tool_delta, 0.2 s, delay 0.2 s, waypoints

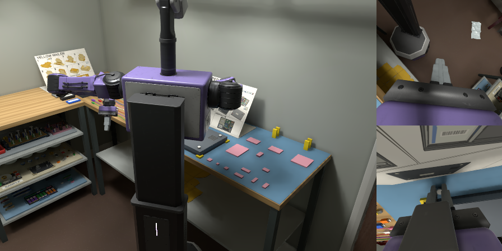R 50 816 1695, 0 100 0, 72 0 -69, 15. L -439 760 1465, -4 83 -56, -100 -1 7, 0. Base. Camera 840, 0 45 89, 100 -1 0

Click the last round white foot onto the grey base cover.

R412490454499501475493 L501500500499499500500 B500500500
